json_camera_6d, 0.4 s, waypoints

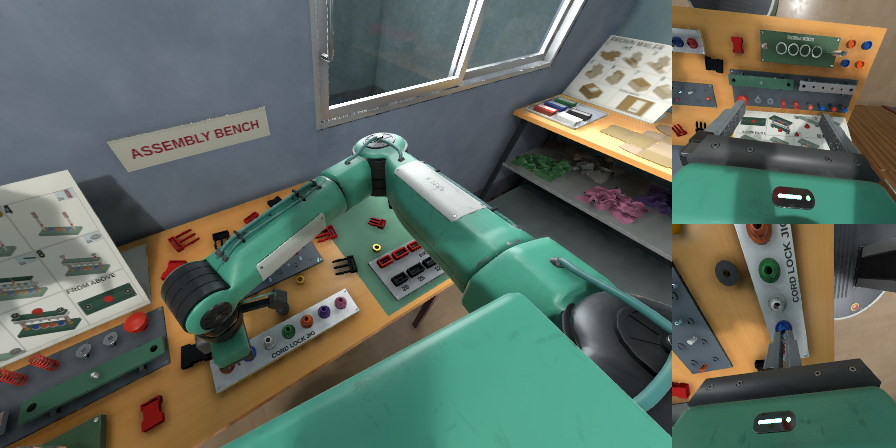R -176 235 486, 0 68 73, 47 65 -60, 5. L -502 151 245, 0 68 73, -91 31 -28, 110. Base. Camera 570, 0 -68 -74
{"right": {"position": [-0.176, 0.235, 0.486], "rotation": [0.882, -0.348, 0.318, 0.471, 0.647, -0.600], "gripper": 0.005}, "left": {"position": [-0.502, 0.151, 0.245], "rotation": [0.418, 0.664, -0.620, -0.908, 0.308, -0.283], "gripper": 0.110}, "base": [0.000, 0.000, 0.000]}

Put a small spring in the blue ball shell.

{"right": {"position": [-0.176, 0.243, 0.495], "rotation": [0.883, -0.345, 0.318, 0.469, 0.651, -0.597], "gripper": 0.006}, "left": {"position": [-0.501, 0.151, 0.245], "rotation": [0.420, 0.669, -0.614, -0.908, 0.307, -0.286], "gripper": 0.110}, "base": [0.000, 0.000, 0.000]}
